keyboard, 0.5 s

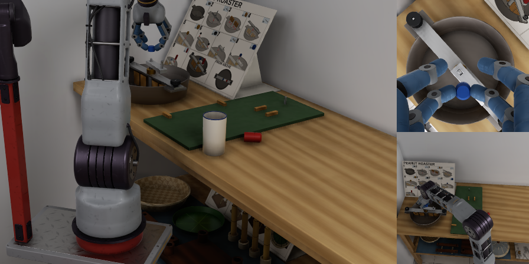R -130 491 1878, 5 91 41, 99 -1 -11, 35, tips 18 -25 146, 18 26 147, -18 16 145, -18 -16 144. Camera 656, 1 38 92, 100 -2 0

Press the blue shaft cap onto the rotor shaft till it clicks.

> a3 f3 w5 q1
